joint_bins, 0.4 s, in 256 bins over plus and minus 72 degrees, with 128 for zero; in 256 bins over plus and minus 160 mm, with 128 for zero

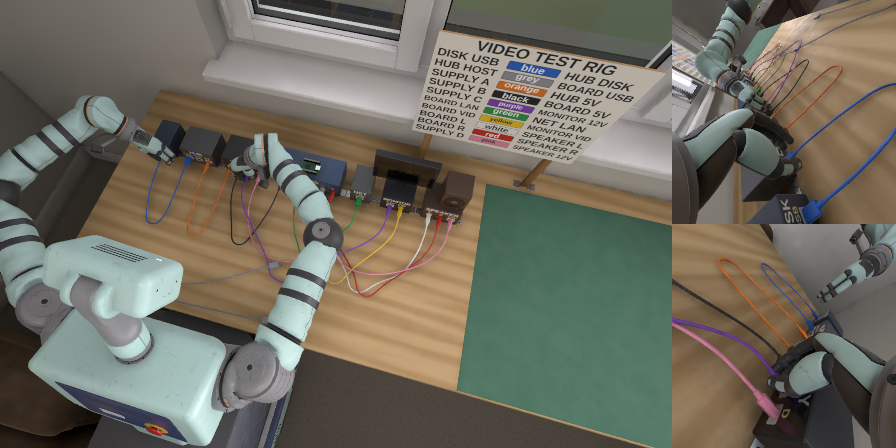R joints 106 35 -78 64 -81 67 110, 637 33 795, 7 0 -100, -7 100 0, 5, tips 16 30 104, 20 47 106, 6 48 106. L joints 99 79 -75 83 -72 83 85, 602 263 849, 6 0 -100, 0 100 0, 20, tips 13 -23 104, 20 -56 105, 5 -56 105. Torso joints 90. Base. Camera 171 -383 1792, 36 11 -93, 27 -96 -1

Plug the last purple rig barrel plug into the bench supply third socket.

128 128 128 128 128 128 127 0 128 128 128 128 128 128 128 128 128 128 128 128 128 128 128 128 65 128 128 128 128 128 128 128 128 128 128 128 128 128
